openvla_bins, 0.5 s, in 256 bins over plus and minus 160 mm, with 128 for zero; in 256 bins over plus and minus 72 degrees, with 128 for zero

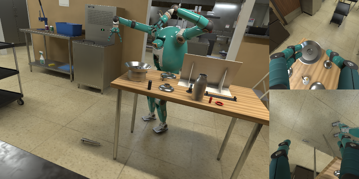R -235 -586 2005, -10 91 40, 97 1 23, 126, tips 0 -75 146, 12 74 147, -12 74 147. L 140 -487 1367, -76 63 12, -20 -41 89, 66, tips 0 42 146, 12 -41 147, -12 -41 146. Base. Camera 1336, 10 -91 -40

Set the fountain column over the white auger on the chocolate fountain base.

128 128 128 128 128 128 255 128 128 128 128 128 128 128 128 128 128 128 128 128 128 128 133 128 128 128 128 128 128 128 128 128 121 67 124
